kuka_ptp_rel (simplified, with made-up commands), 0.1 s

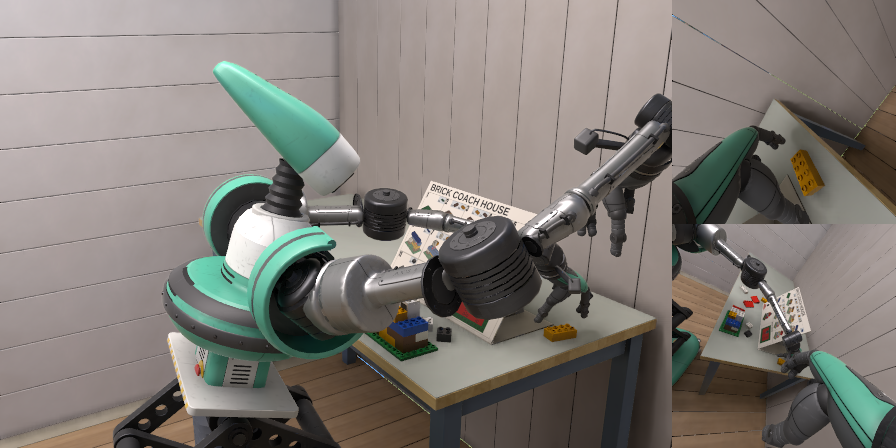R joints 150 59 -109 73 138 -94 -53, 524 -310 1108, 0 1 -100, 27 96 1, 77, tips 15 1 124, 24 93 125, 6 92 125, -10 40 66, -22 39 59. L joints 106 -7 -100 42 57 -71 48, 719 -21 815, 1 32 -95, -100 4 0, 96, tips 15 10 123, 24 -104 125, 7 -104 125, -10 -40 66, -21 -39 59. Torso joints 139. Base. Camera -194 -1045 1426, 34 89 -30, 93 -36 -1

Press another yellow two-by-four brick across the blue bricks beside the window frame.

R: PTP_REL {A1 0.03, A2 0.03, A3 0.01, A4 0.05, A5 -0.01, A6 0.00, A7 0.03}
R: GRIP(77.0)
L: PTP_REL {A1 0.03, A2 0.05, A3 0.00, A4 0.11, A5 -0.01, A6 -0.03, A7 0.05}
L: GRIP(95.6)
